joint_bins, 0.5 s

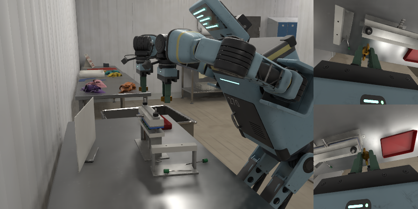R joints 138 33 -91 92 -73 99 -120, 521 -162 239, 0 0 -100, 0 -100 0, 19. L joints 140 27 -91 98 -70 95 -107, 479 91 238, 2 -1 -100, 2 -100 1, 19. Torso joints 381. Base. Camera 756 1099 449, -22 -95 -22, -97 23 -1

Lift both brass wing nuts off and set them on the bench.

107 162 114 154 106 105 116 0 109 139 113 180 106 100 161 0 127 128 128 128
